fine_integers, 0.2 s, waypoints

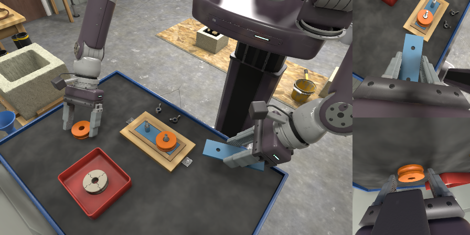R 640 -211 20, 58 24 -78, -38 92 0, 75. L 482 187 110, 23 -55 -80, -93 -37 -2, 44. Base. Camera 773 251 532, -51 -41 -75, -64 77 2
63986,-21103,2049,-4818,24226,1770,7492,48183,18748,11014,22273,-15152,7547,4352,0,0,0

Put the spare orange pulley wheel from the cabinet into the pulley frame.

63943,-21075,2037,-4821,24242,1774,3736,48152,18763,11097,22265,-15147,7560,3348,-6,-23,-1
